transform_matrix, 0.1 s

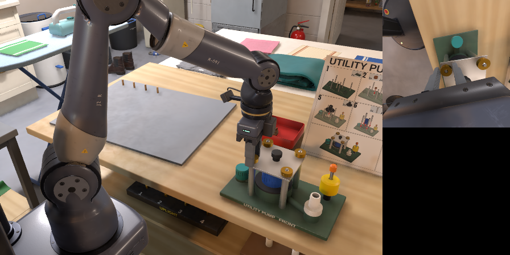R 373 -266 135, 0 0 -100, 100 8 0, 32. Base. Camera -275 -528 651, 70 47 -53, 54 -84 -4
matrix: -0.076 0.997 -0.002 0.373 0.997 0.076 0.001 -0.266 0.001 -0.002 -1.000 0.135; gripper: 0.032
base: 0.000 0.000 0.000

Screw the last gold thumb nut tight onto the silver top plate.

matrix: -0.443 0.897 -0.002 0.372 0.897 0.443 0.000 -0.266 0.001 -0.002 -1.000 0.135
